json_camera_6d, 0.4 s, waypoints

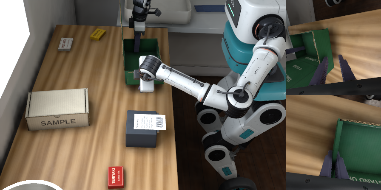R -32 -225 1770, -10 73 67, 7 68 -73, 9. L -5 -50 1466, -13 17 98, 4 98 -17, 34. Base. Camera 1024, 3 -75 -66
{"right": {"position": [-0.032, -0.225, 1.770], "rotation": [0.993, 0.027, 0.117, 0.068, 0.678, -0.732], "gripper": 0.009}, "left": {"position": [-0.005, -0.050, 1.466], "rotation": [0.991, -0.016, 0.132, 0.039, 0.985, -0.169], "gripper": 0.034}, "base": [0.000, 0.000, 0.000]}

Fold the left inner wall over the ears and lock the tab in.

{"right": {"position": [-0.031, -0.222, 1.773], "rotation": [0.994, 0.020, 0.109, 0.064, 0.699, -0.712], "gripper": 0.000}, "left": {"position": [-0.011, -0.105, 1.525], "rotation": [0.991, -0.027, 0.128, 0.033, 0.998, -0.044], "gripper": 0.047}, "base": [0.000, 0.000, 0.000]}
